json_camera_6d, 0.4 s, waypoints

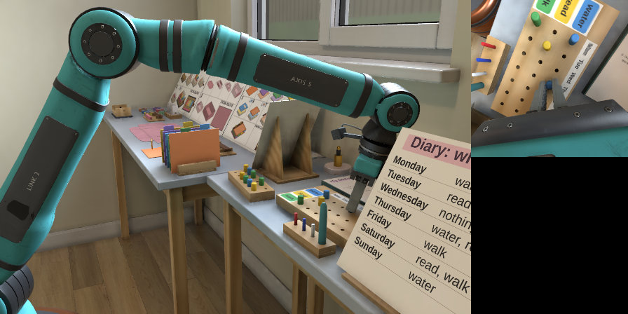R 254 102 912, -23 89 39, 42 -26 87, 12. Camera 404, -2 -96 -28
{"arm": {"position": [0.254, 0.102, 0.912], "rotation": [-0.876, -0.365, 0.316, 0.423, -0.264, 0.867], "gripper": 0.012}}

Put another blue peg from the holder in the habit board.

{"arm": {"position": [0.254, 0.103, 0.913], "rotation": [-0.876, -0.365, 0.316, 0.423, -0.265, 0.866], "gripper": 0.027}}
